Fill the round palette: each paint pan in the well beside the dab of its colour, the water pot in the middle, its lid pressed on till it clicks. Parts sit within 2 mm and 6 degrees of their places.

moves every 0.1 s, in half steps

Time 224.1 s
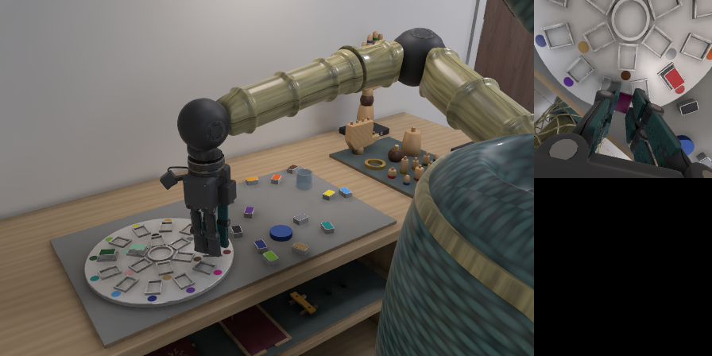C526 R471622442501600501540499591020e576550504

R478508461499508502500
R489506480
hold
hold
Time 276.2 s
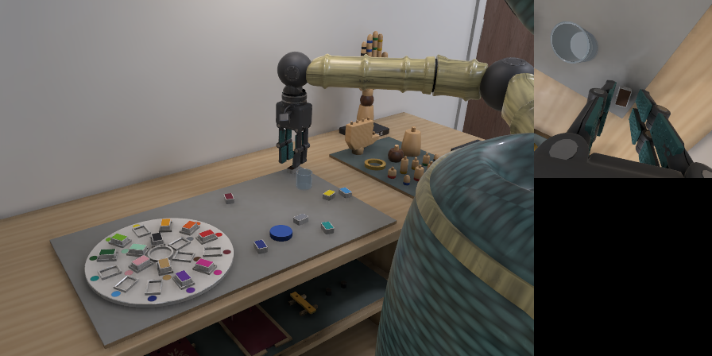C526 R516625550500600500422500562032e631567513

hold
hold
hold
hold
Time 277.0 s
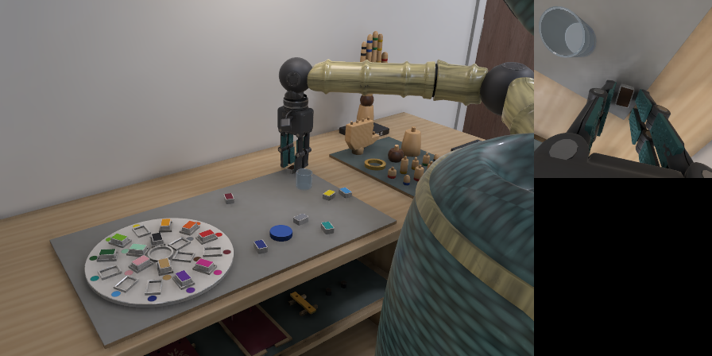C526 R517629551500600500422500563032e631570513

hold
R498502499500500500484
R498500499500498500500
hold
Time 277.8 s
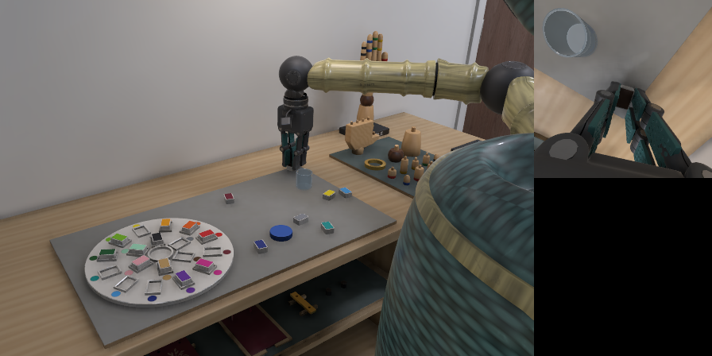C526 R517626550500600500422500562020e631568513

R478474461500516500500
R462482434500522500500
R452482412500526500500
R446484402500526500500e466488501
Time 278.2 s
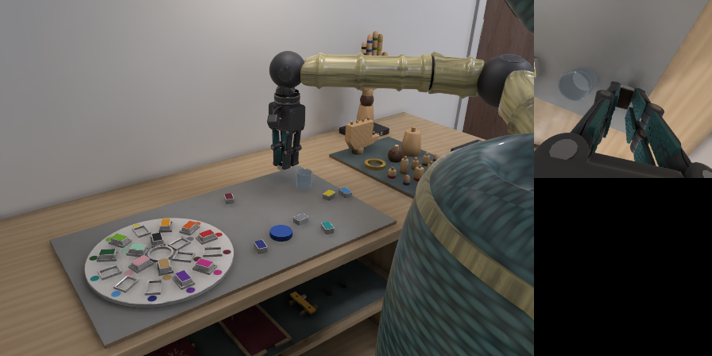C526 R509622537500600500433500574020e627564512

R445488400500528500500e460490501
R446490402498528499500e456488500
R446490402498528501500e451486499
R446492402498528501500e447488498
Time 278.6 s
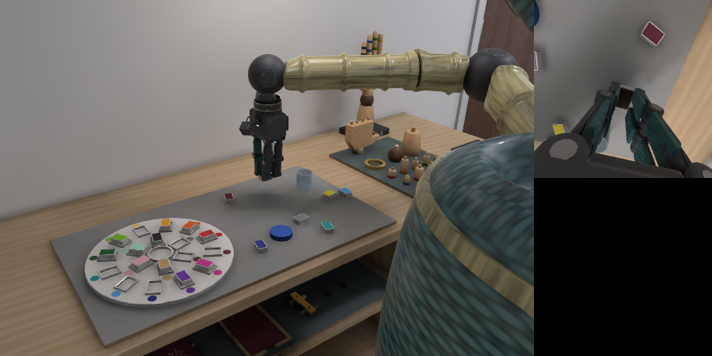C526 R497619516500600500450500586020e618562513

R444494402500528500500
R446494402500528500500
R447496400499528502500
R446498402498526501500
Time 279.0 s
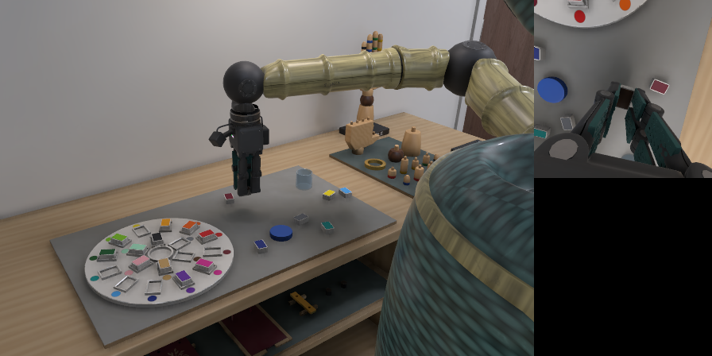C526 R487618497500600501467499594020e605557511

R446498402498528499500e430490489
R446500402500528500500
R445502400499528502500
R446504402499528502500
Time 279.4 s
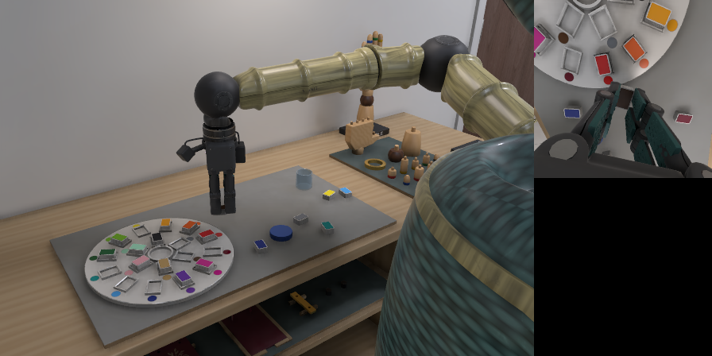C526 R475618475500600501487499599020e588554508

R448506405498528499500
R449508407498526499500e422494474
R455508417499526502500e430496474
R466512437499522502500e449502482
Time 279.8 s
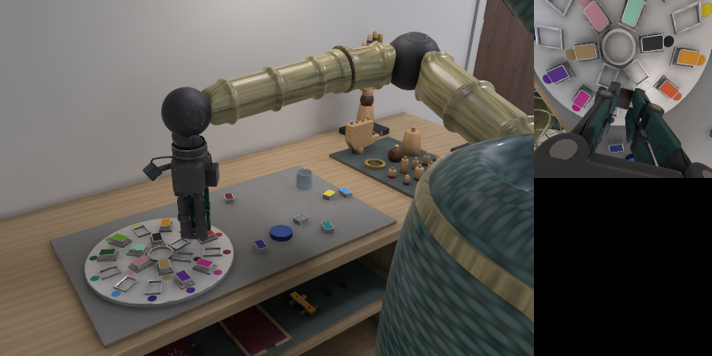C526 R462620453500600500511500599020e571552503

R478514459499516502500
R488512482
R497504495500502500500
R501500498
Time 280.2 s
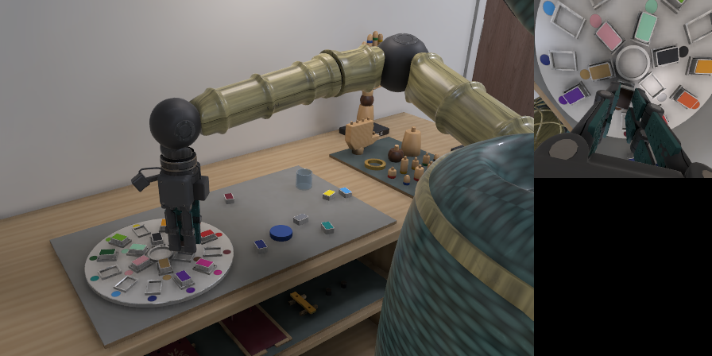C526 R459623447500600500518500598020e567552501

hold
R500500500
hold
R501498502
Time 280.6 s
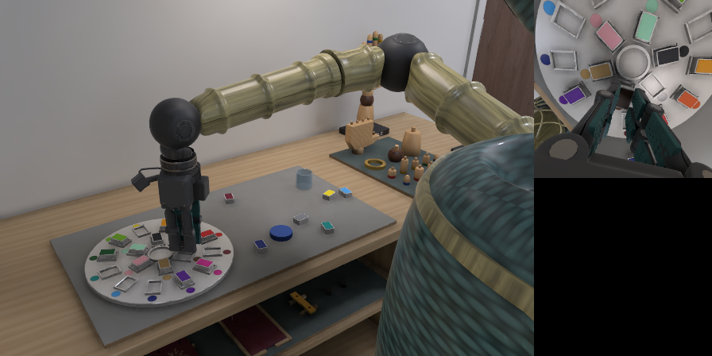C526 R459623447500600500518500598020e566552501

hold
hold
hold
R501510498
R501520496
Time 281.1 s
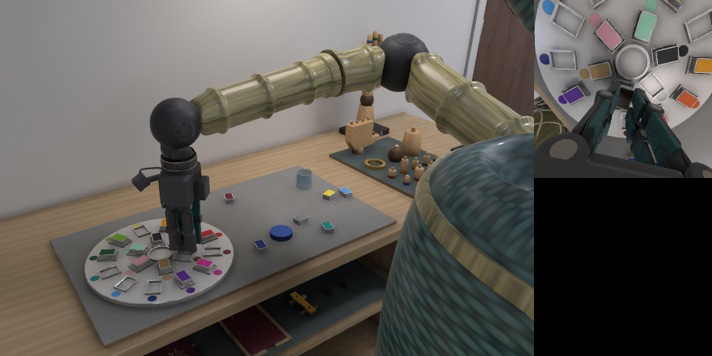C526 R459623448500600500518500598020e567552501

R501524496
R501522498
R500514500
hold
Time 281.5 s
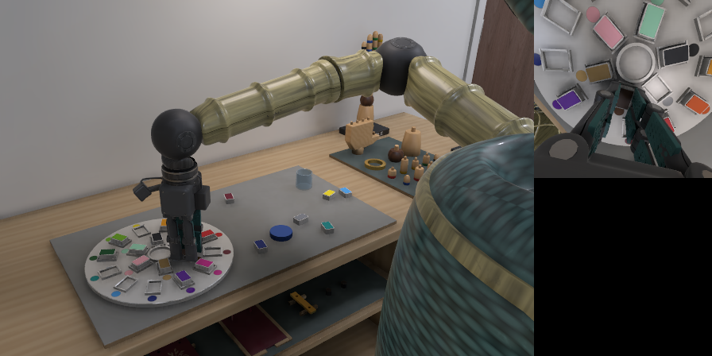C526 R459627447500600500518500598020e566554501

hold
R500500500500500500510
R500498500500500500505
R500488500
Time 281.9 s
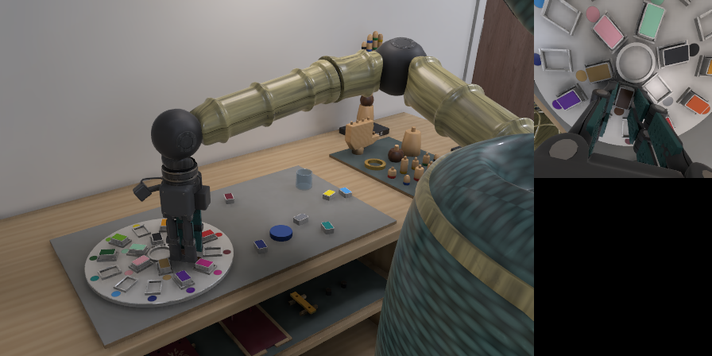C526 R459627447500600500518500598025e566554501

R503478503500498500500
R516470511500492500500
R531470521500482500507
R554480536500474500500
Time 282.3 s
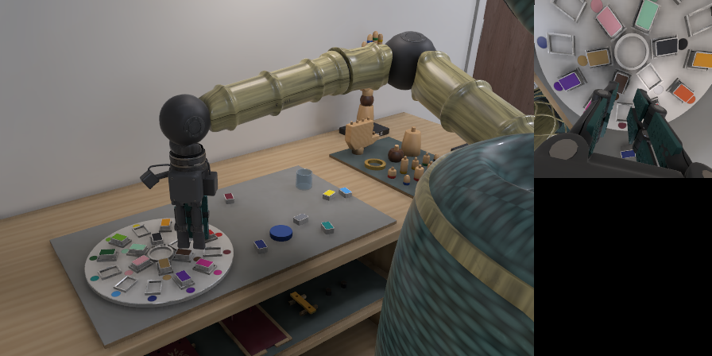C526 R464621450500600500508500600029e571552502

R572492547500470500500e583510531
R579500553500470500500e589518531
R579504553501468498500e590516527
R579502551501468498500e591516523
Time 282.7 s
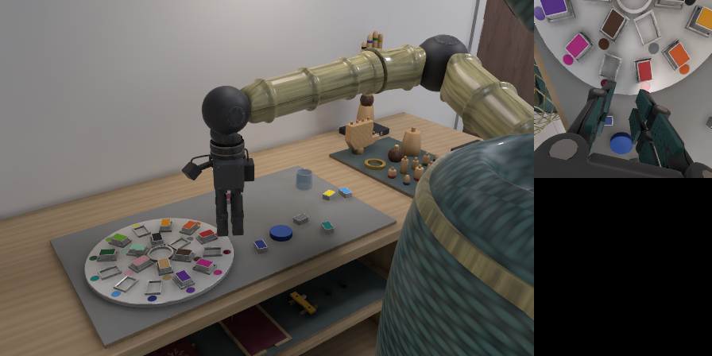C526 R482621462499600500485500599032e590554509

R581500553501468498500
R583502554501468498500
R581502553500468500500
R579504553500470500500
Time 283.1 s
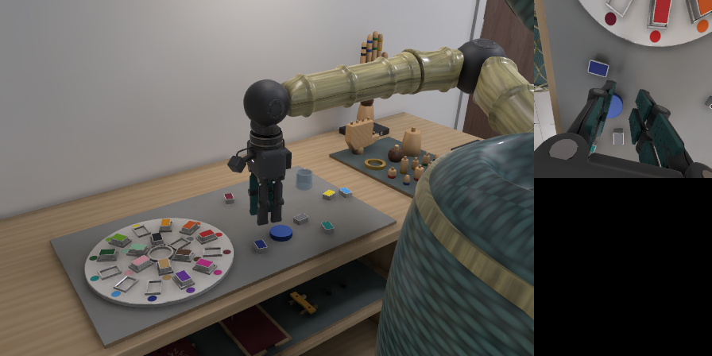C526 R499621473499600500461499592032e612557512

R579506551501470498500e595520503
R576510548501468498500e587522499
R566512545501470498500e577524499
R551514535501476498500
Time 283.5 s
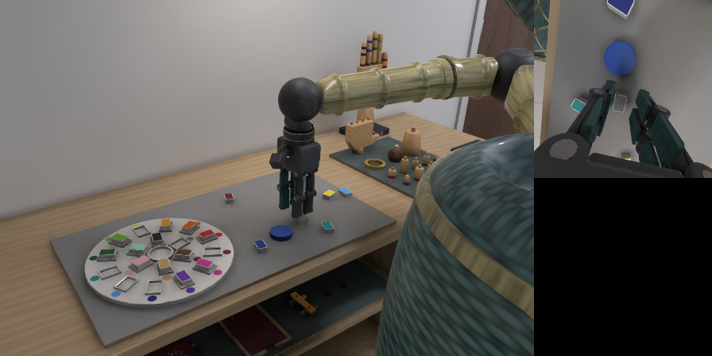C526 R515624483499600500441499581032e631562512

R533516522501482498500
R514510510501490498500
hold
hold
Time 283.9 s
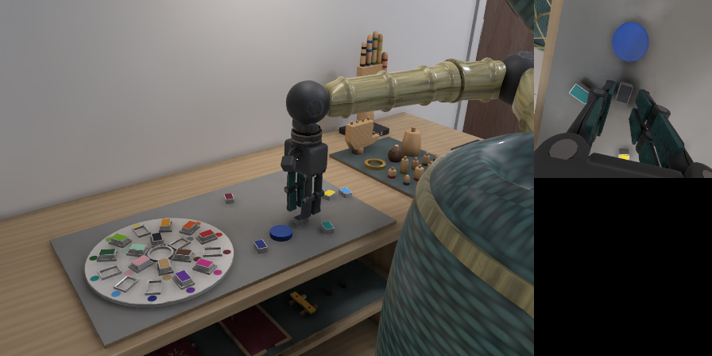C526 R518625485500600500436500577032e636563511

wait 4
R499500498
hold
hold
hold
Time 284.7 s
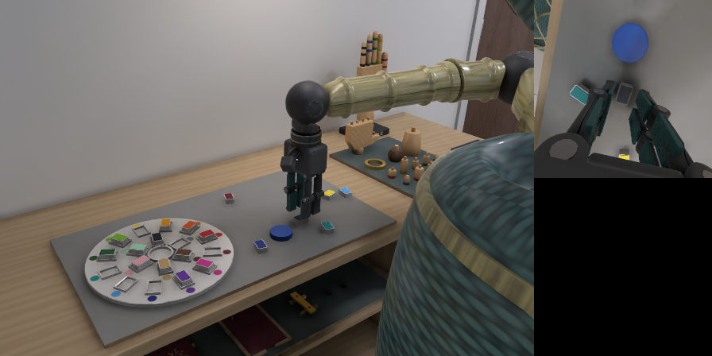C526 R518625485500600500436500577032e636563511

R500512500
R500522500
R500520500
R500512500
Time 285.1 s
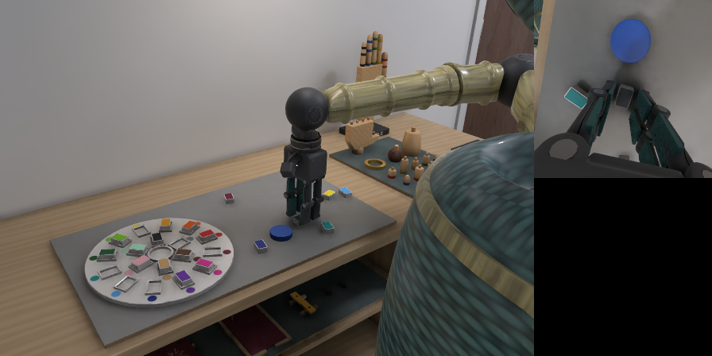C526 R518629485500600500436500577032e636565512

R501506498
R501502498500500500484
hold
R500500500500502500500
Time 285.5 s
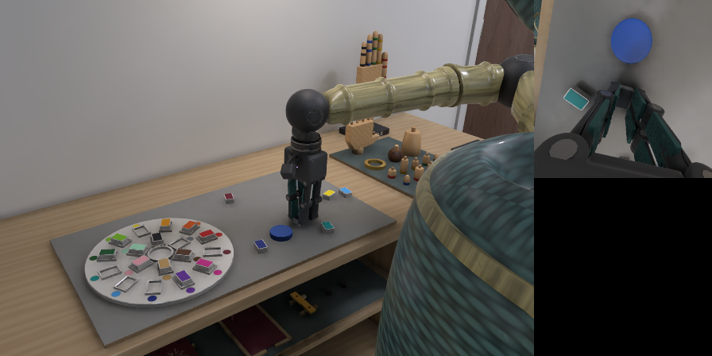C526 R518630485500600500436500577020e636565512

hold
hold
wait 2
R500484500
R497468497
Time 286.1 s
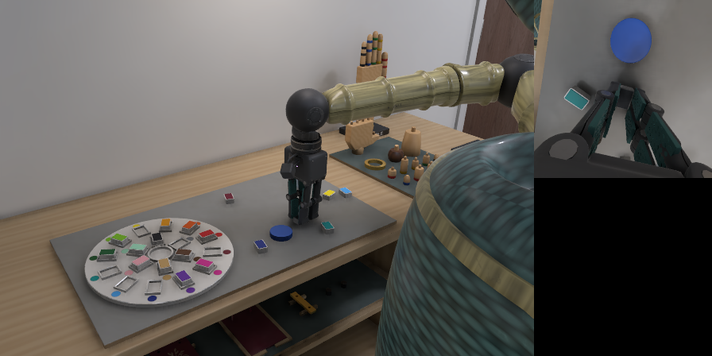C526 R518629485500600500437500578020e636564511

R480466490500498500500
R459472482500496500500
R429480472500494500500e424490506
R407484462500492500500e397492505
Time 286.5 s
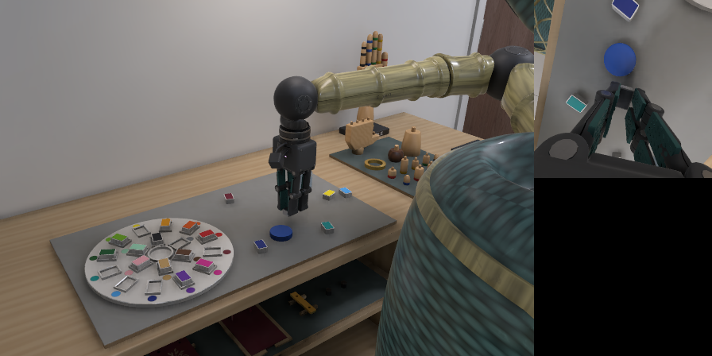C526 R510622482500600500435500576020e626561512

R398488457500492500500e386490500
R396488455500492500500e387490496
R398490455499492502500
R398494457499492502500
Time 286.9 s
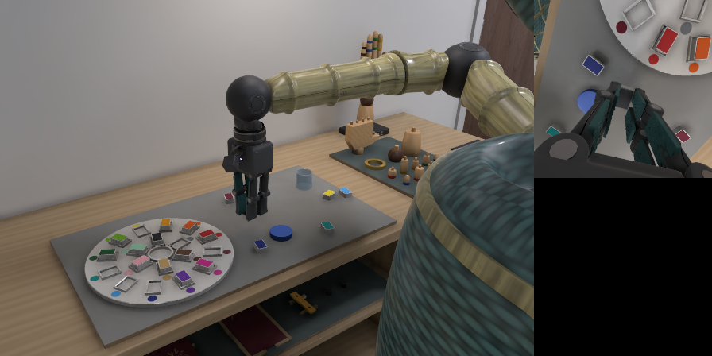C526 R487620473501600500430501572020e601558511

R398498457501492502500
R398500457501492502500e398504478
R402504458499492502500
R413508463499492502500
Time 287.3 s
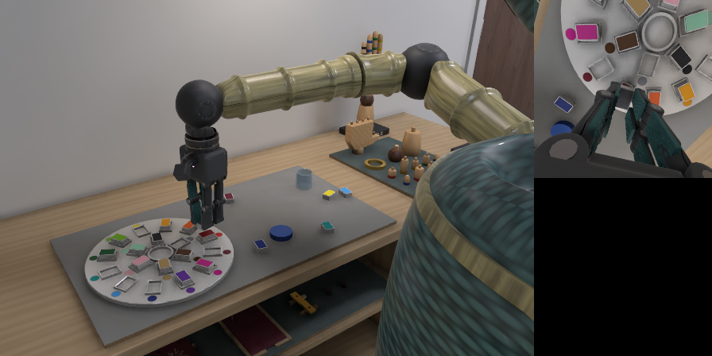C526 R465620463501600499426501567020e578558506

R435512474501494502500
R459516482501496502500
R481512493
R494504498
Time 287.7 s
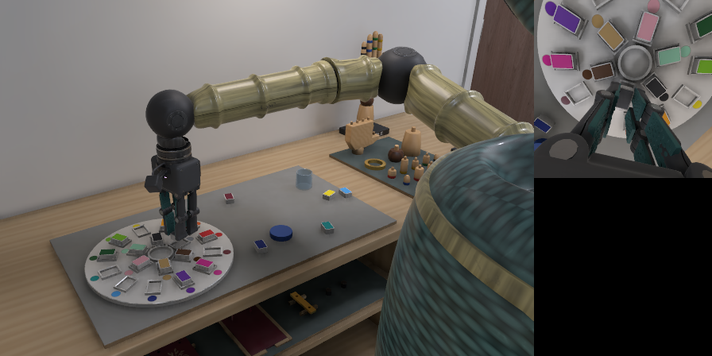C526 R455623459500600500424500565020e567559503

R499498498500498500500
R500498500
R501500502500500500500
R502502501
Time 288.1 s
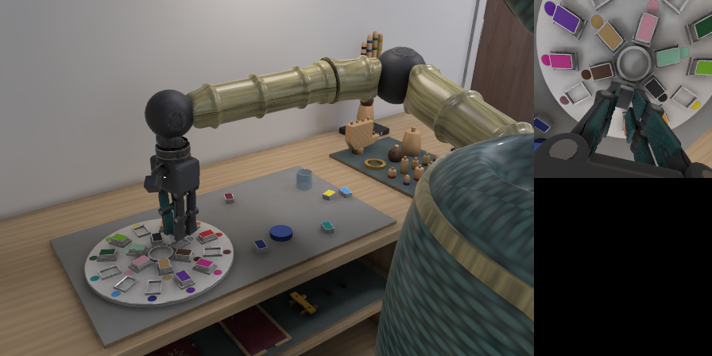C526 R455622459500600500424500564020e567559503

R500510500
R499518502
R499522502
R500520500
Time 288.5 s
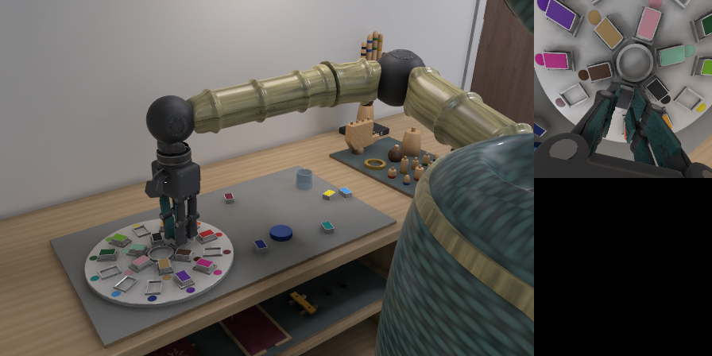C526 R455626460500600500424500565020e567561503

R500512500
hold
hold
R500502500500500500510
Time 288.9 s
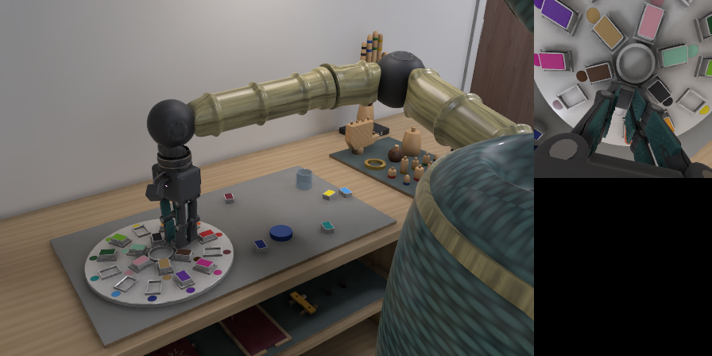C526 R455627460500600500424500565020e567562503

R500498500500500500505
R500490500
R501478502
R516470511e515490504
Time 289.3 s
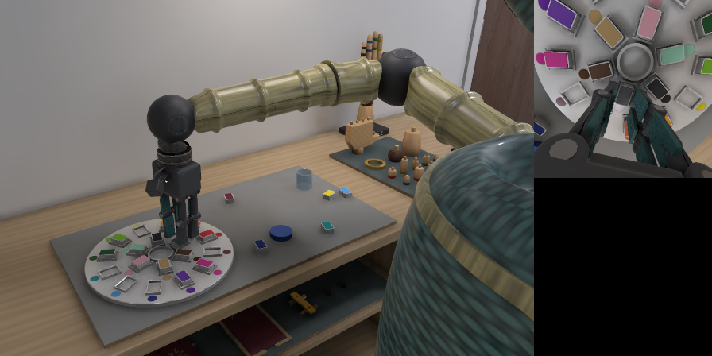C526 R455624460500600500424500565025e568560503

R533470522500500500507e536492512
R558478539e563494521
R576490548500498500500e582500527
R583498554
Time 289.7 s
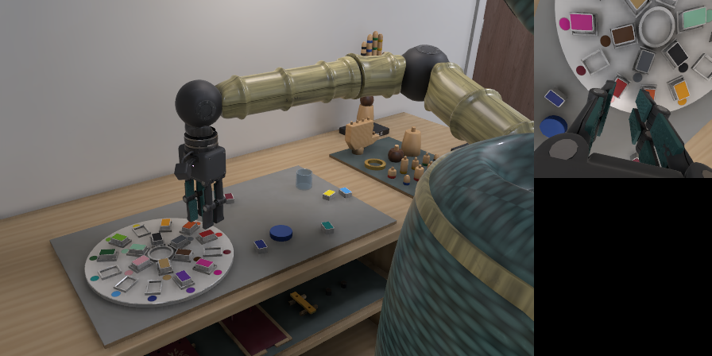C526 R469620469499600500423499564032e581559508

R583504554
R583504554501498498500
R584502555
R584500555e594508512
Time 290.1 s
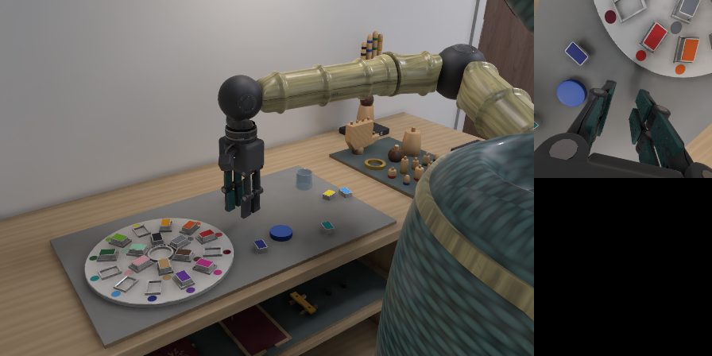C526 R487621481499600500423499563032e602560512

R582500556e593514509
R582500556e592510505
R581500553501498498500e593506501
R583504552e588512497
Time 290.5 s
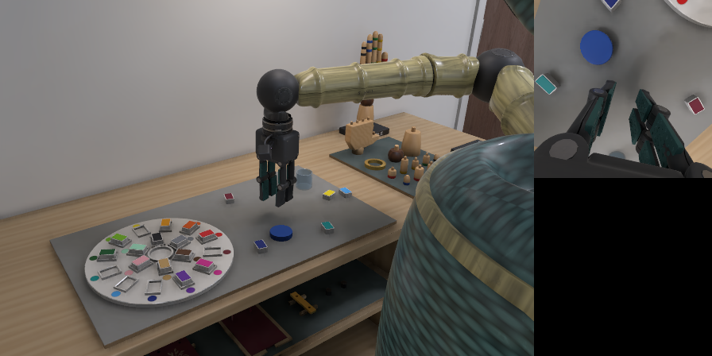C526 R506621493499600500422499563032e622562512

R584506555
R583506554
R581506553
R577508550500498500500
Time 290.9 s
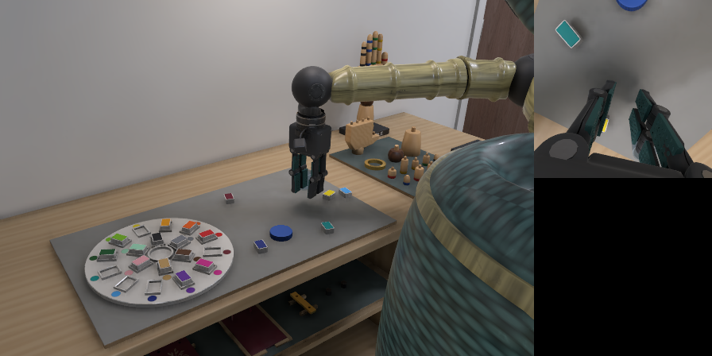C526 R524623504500600500422500562032e642564510

R572510547e571518484
R554512536
R533514522501500498500
R514508510
